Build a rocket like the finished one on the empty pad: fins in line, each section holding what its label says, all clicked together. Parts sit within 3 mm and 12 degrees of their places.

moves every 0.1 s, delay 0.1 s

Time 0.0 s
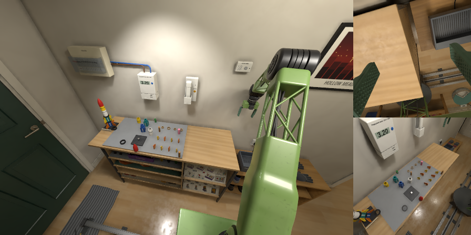C539 R651668455500600500598500481104e609537371

hold
R498500495
R494500488
R488499476
R483499465
R480499457
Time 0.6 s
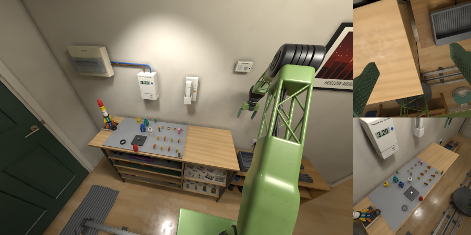C539 R647668448500600500598500480104e608533368

R479500456
R482500462
R487500473
R493500485
R497501494
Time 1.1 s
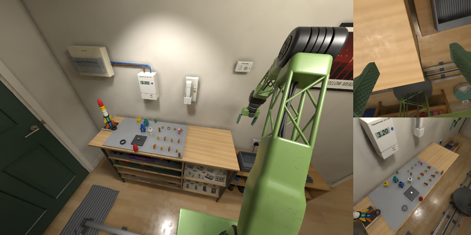C539 R638668430500600501598500480104e603521359

R499500499
hold
hold
B500502504
B500506514
B500512529
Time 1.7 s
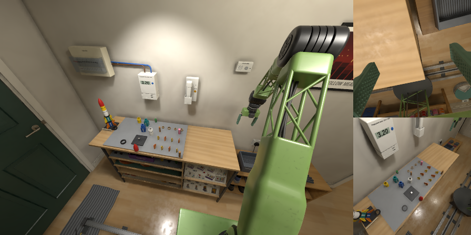C539 R637668428500600500598500480104e602520358

B500519543
B501524554
B503528563
B504530570
B505532574
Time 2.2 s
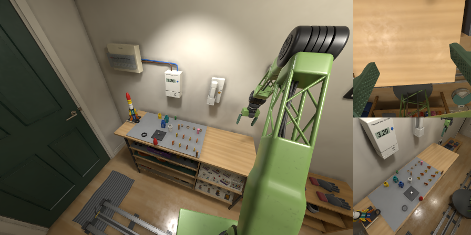C539 R637668428500600500598500480104e607520356

B507532574
B509531571
B510527566
B510523558
B508518548
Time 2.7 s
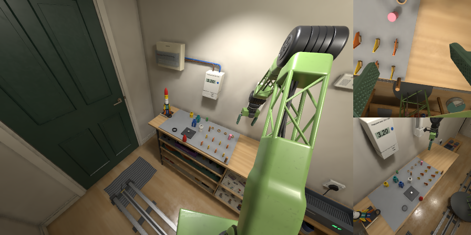C539 R638668428500600500598500480104e607520356

B506513535
B504508521
hold
hold
hold
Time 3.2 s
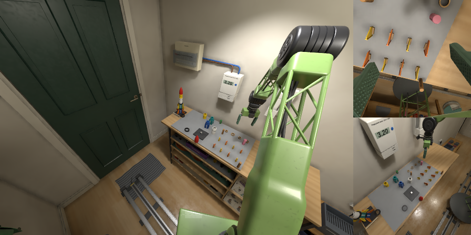C539 R638668428500600500598500480104e603520358

hold
hold
hold
R494504506
R486509514500500500465
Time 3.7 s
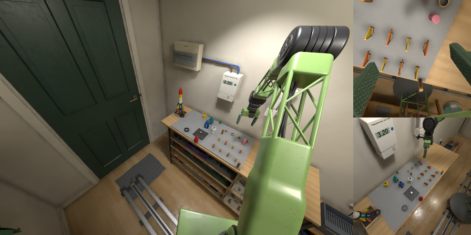C539 R637668429500600500598500480104e603520358

R476516524
R469520531
R463523537
R459526539
R458527541
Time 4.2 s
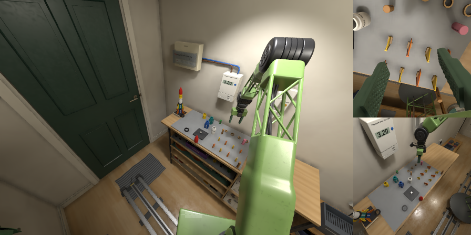C539 R622678444500600500598500480069e596528369

R459527541
R459527541
R458527540
R458527540
R459526540
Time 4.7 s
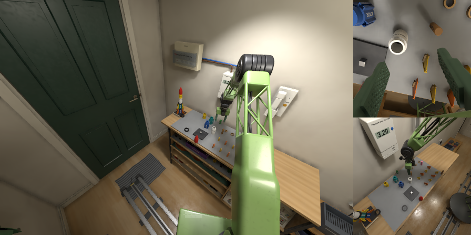C539 R602691464500600499598500480069e582545387

R462525538
R465522534
R474517526
R482511518
R492506509
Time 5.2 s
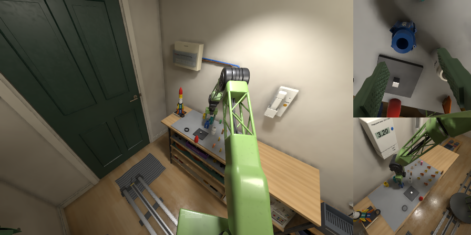C539 R582704484500600499598500481069e570562399

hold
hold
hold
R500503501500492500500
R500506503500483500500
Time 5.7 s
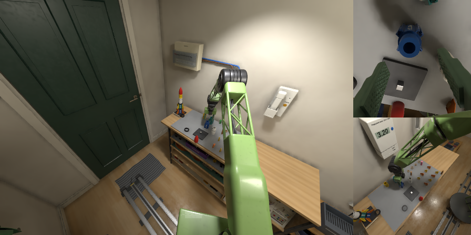C539 R581705485500600500598500482069e569564401

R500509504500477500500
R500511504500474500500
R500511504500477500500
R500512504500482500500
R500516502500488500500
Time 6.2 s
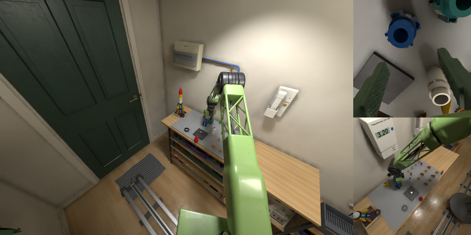C539 R581710487500600500597500523069e569569403

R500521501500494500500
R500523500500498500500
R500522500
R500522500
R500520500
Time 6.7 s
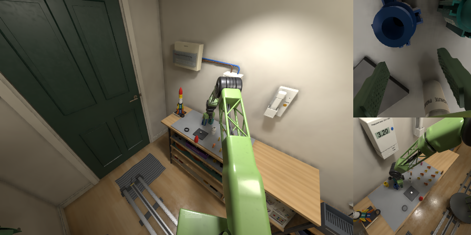C539 R581720488500600500595500531069e570576406

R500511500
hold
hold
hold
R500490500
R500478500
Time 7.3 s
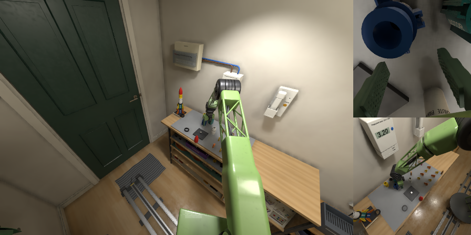C539 R581726488500600500595500531069e570580408

R501464498
R501458496
R502464492
R503475490500499500500
R503489493
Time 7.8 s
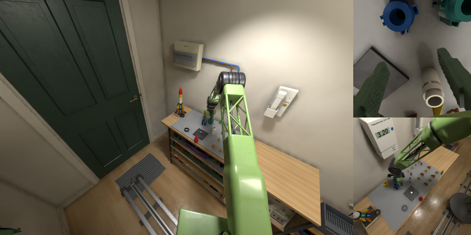C539 R581709486500600500595500531069e570567402

R501496498500500500500
hold
R500500500
hold
hold
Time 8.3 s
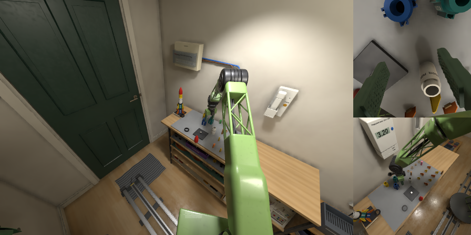C539 R582706484500600500595500532069e570564400

hold
R501500500
hold
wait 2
R497500506500500500494
R495501513500499500500
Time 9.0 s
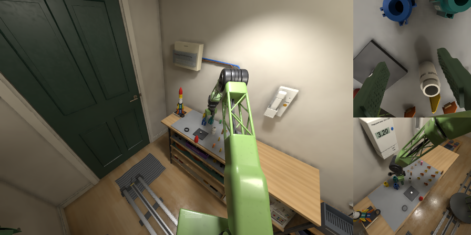C539 R582706484500600500595500532069e570564400

R491502521
R490502525500498500500
R491500523
R494500516500499500500
R497500508
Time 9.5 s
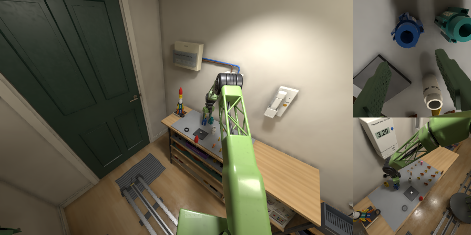C539 R578706495500600500594500534063e567571404

hold
hold
R500500500
R500501501
R498506505
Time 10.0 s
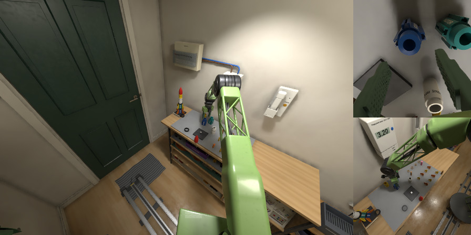C539 R577706497500600500594500534063e566573405

R497511508
R497517508
R497519506
R498520504
R499521501
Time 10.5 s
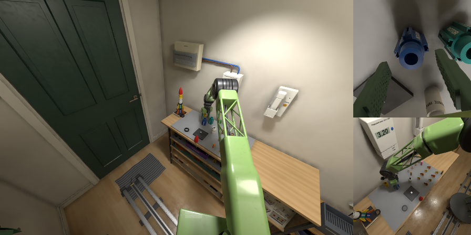C539 R576712500500600500594500534063e566580408

R500521500
R500520500
R500519500
R500517500
R500509501
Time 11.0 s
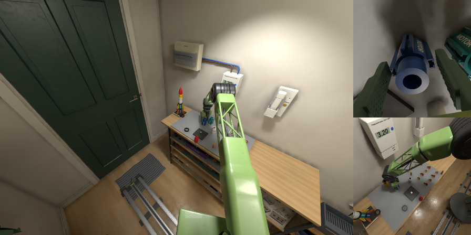C539 R576724500500600500594500534063e566588411

hold
R500500500
hold
R500500500500500500460
R500500500500500500460
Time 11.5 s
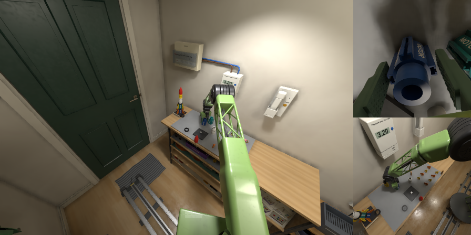C539 R576726500500600500594500534063e566590411

R500500500500500500460
R500500500500500500460
R500500500500500500490
R500500500500500500490
R500500500500500500490
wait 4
R500494500
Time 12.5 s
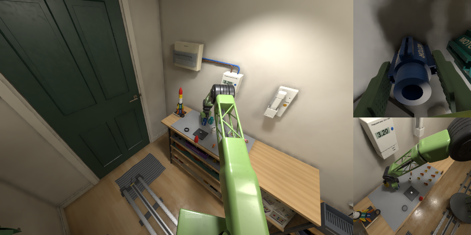C539 R576726501500600500594500534054e566590411

R500486500
R500475500
R500468500
R500463499
R500461496
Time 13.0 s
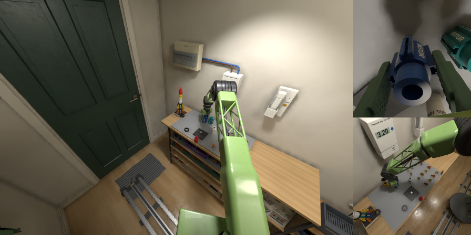C539 R576715500500600500594500534054e566583409

R500466486500497500500
R501473474500494500500
R502482460499492500500
R502489451499490500500
R501495450499490500500
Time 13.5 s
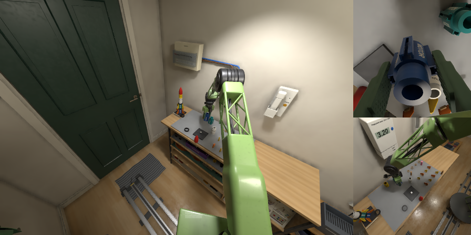C539 R576701490500600500591500541054e566564401

R501498456499491500500
R501500467499493500500
R501500478500496500500
R501500489500498500500
hold
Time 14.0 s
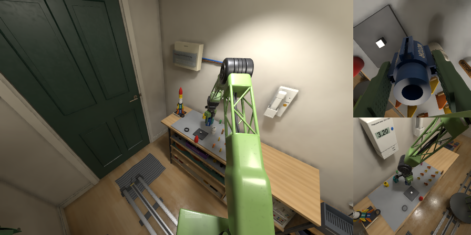C539 R577699469500600501584499554054e566550393

hold
hold
R493500497500497500500
R485501493500494500500
R474502489500490500500
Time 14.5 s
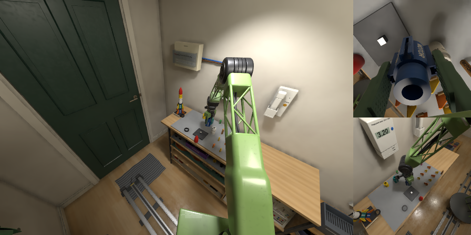C539 R575699468500600500583500556054e566549392

R468504487500487500500
R468510486499487500500
R475517489499489500500
R486525493500493501500
R495529498
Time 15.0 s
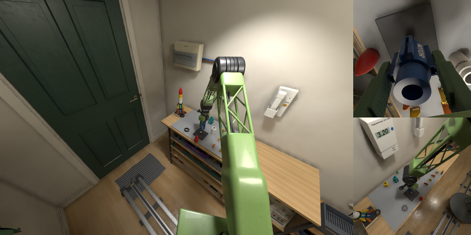C539 R560705462500600500568500573054e557548393

R500525499
R500519500
R500509500
hold
hold
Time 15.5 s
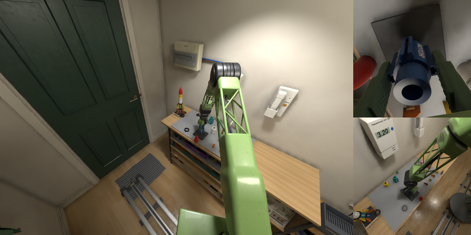C539 R560715461500600500568500574054e556555397

hold
R500501500
R500503500
R500505500
R500506500
R500506500
R500505500
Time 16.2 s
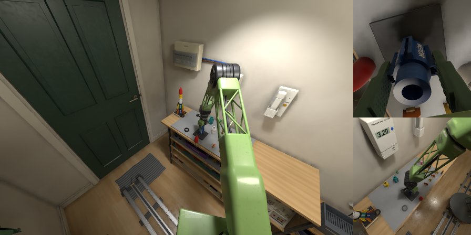C539 R560717461500600500568500573054e556557398

R500505500
R500506500
R500506500
R500505500
R500505500
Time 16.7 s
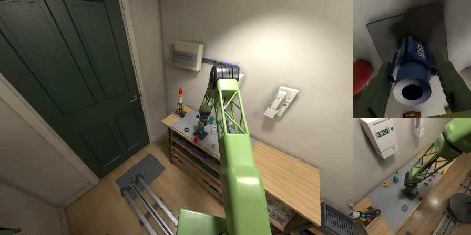C539 R560720461500600500568500573054e556559399

R500506500
R500506500
hold
hold
hold
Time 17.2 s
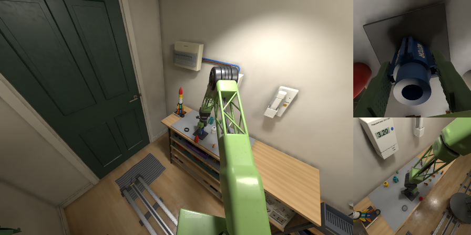C539 R560723461500600500568500573054e557561400

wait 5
R500500500500500500512
hold
hold
hold
hold
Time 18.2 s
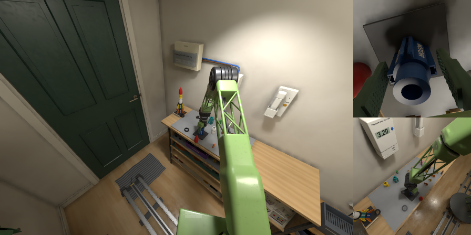C539 R560723461500600500568500573066e557561400

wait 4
R499500500
hold
hold
hold
R500491500
R500480500
R501470499500501500500
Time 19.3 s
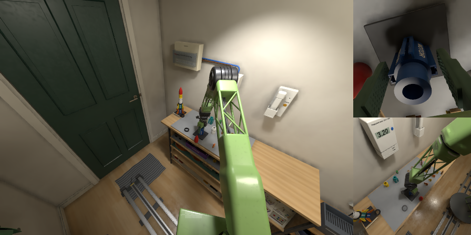C539 R559723461500600500568500573066e556560400

R503466496500503500460
R510470486500509500460
R517477475500517500460
R523487466499523500465
R525494462499525500500
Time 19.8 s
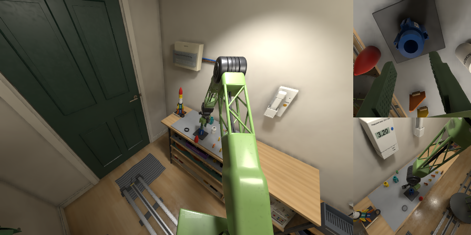C539 R564706455500600501578500563039e559546392

R527499460500526500500
R528501460500527500500
R527501460499527500500
R527502460499527500500
R527502460499526500500
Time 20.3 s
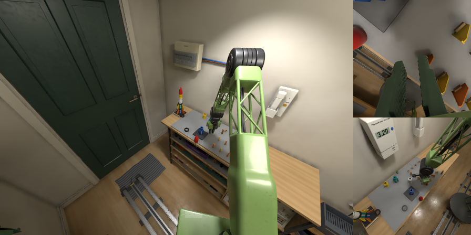C539 R578705434500600501598500519018e570538384

R527502460499526500500
R527502460500527500500
R527502460500527500500
R527503460499526500500
R527503461499526500500
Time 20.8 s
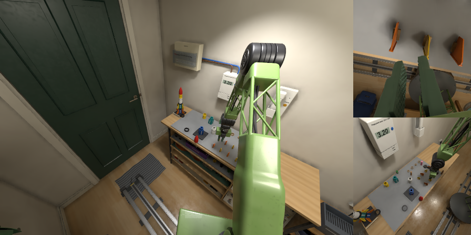C539 R592706412500600501595501469018e583533378

R524503464500524500500
R521503469500520500500
R514504479499514499500
R509504487499509499500
R504502494500504500500
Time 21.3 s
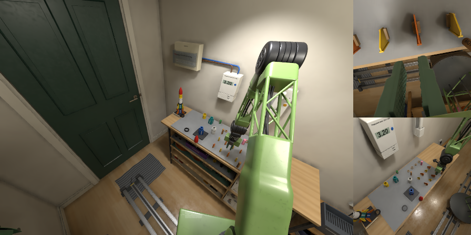C539 R603708395500600500576501436018e595532373

hold
hold
hold
R503507503
R506516505
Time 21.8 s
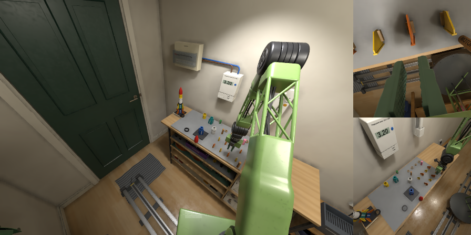C539 R605709393500600500573500432018e597532372

R509526508
R511532510
R509534508
R505531505
R501523501
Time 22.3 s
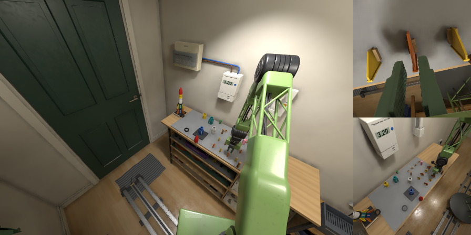C539 R609721397500600500573500432018e602545380

R500515500
R500508500
hold
hold
hold
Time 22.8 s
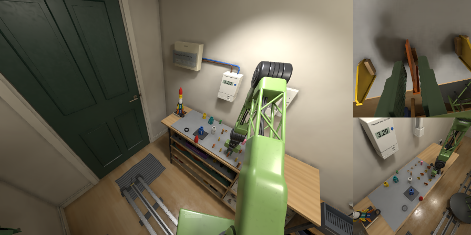C539 R610730397500600500573500432018e604552384

R500500500500500500482
hold
hold
hold
hold
hold
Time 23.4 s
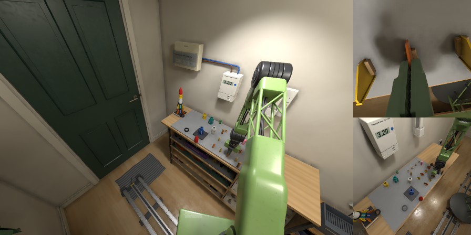C539 R610730397500600500573500432002e604552384

hold
hold
R500492500
R500482500
R500470500
R500461501
